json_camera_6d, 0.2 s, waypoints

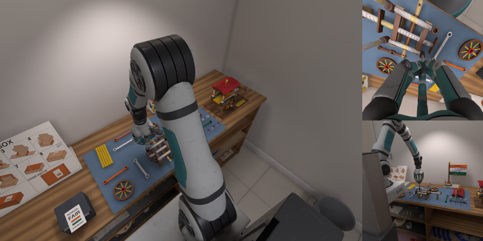R -181 103 883, 0 69 73, -98 13 -13, 8, tips 0 -12 147, 12 -4 147, 7 11 147, -8 9 148, -11 -3 148. Base. Camera 887, 0 -67 -74
{"arm": {"position": [-0.181, 0.103, 0.883], "rotation": [0.185, 0.716, -0.673, -0.983, 0.132, -0.130], "gripper": 0.008, "thumb": [0.000, -0.012, 0.147], "index": [0.012, -0.004, 0.147], "middle": [0.007, 0.011, 0.147], "ring": [-0.008, 0.009, 0.148], "little": [-0.011, -0.003, 0.148]}, "base": [0.000, 0.000, 0.000]}

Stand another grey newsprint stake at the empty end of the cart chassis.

{"arm": {"position": [-0.181, 0.103, 0.884], "rotation": [0.185, 0.716, -0.673, -0.983, 0.132, -0.130], "gripper": 0.016, "thumb": [0.000, -0.017, 0.146], "index": [0.016, -0.005, 0.146], "middle": [0.011, 0.015, 0.146], "ring": [-0.010, 0.013, 0.147], "little": [-0.016, -0.005, 0.147]}, "base": [0.000, 0.000, 0.000]}
